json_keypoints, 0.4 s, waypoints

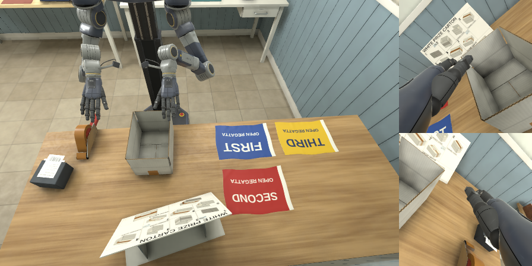R 499 -147 1044, 17 0 -99, 99 0 17, 29, tips 56 104 74, 26 143 97, 4 153 102, -17 145 98, -40 123 85. L 499 150 1043, 17 0 -99, -99 0 -17, 34, tips 65 -96 79, 26 -140 101, 4 -150 105, -18 -144 98, -40 -122 86. Base. Camera 1102 243 1745, -54 6 -84, 5 100 3
{"right": {"points": [478.5, -146.3, 1162.7, 474.9, -146.7, 1040.3, 523.5, -146.6, 1048.7], "thumb": [55.9, 104.1, 74.0], "index": [26.4, 143.2, 96.7], "middle": [4.2, 153.5, 102.3], "ring": [-17.5, 144.7, 97.6], "little": [-39.7, 122.5, 84.7]}, "left": {"points": [478.9, 149.5, 1160.8, 472.9, 149.9, 1038.0, 525.7, 149.8, 1047.1], "thumb": [64.6, -96.3, 79.3], "index": [25.7, -139.7, 101.0], "middle": [4.2, -150.2, 105.3], "ring": [-17.8, -143.6, 98.5], "little": [-39.8, -122.1, 86.4]}, "base": [0.0, 0.0, 0.000]}

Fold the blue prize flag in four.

{"right": {"points": [479.1, -146.4, 1162.5, 475.4, -146.6, 1040.0, 523.9, -146.6, 1048.5], "thumb": [55.2, 104.0, 73.6], "index": [26.3, 142.8, 97.0], "middle": [4.7, 152.7, 102.8], "ring": [-17.4, 144.9, 97.5]}, "left": {"points": [478.9, 149.5, 1161.0, 442.1, 149.9, 1032.9, 556.4, 149.8, 1052.6], "thumb": [18.1, 10.4, 123.9], "index": [20.9, -107.9, 123.8], "middle": [4.3, -110.5, 125.6], "ring": [-12.2, -108.9, 121.6], "little": [-29.3, -107.6, 100.2]}, "base": [0.1, 0.0, 0.000]}
